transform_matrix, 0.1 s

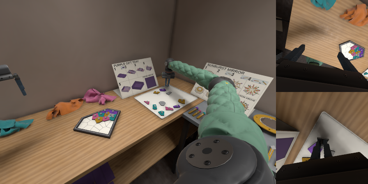R 612 -1023 50, -1 0 -100, -82 -57 1, 11. L 788 -9 295, 0 0 -100, 0 -100 0, 110. Base. Camera 123 -74 551, 59 -64 -49, -74 -68 0
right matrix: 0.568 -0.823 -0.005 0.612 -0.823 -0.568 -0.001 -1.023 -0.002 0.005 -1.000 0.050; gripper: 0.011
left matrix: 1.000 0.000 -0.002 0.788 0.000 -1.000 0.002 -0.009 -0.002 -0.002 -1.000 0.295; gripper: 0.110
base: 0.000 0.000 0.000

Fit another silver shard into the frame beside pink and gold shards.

right matrix: 0.638 -0.770 0.000 0.622 -0.770 -0.638 0.006 -0.974 -0.005 -0.003 -1.000 0.059; gripper: 0.000
left matrix: 1.000 0.000 -0.003 0.788 0.000 -1.000 0.003 -0.010 -0.003 -0.003 -1.000 0.295
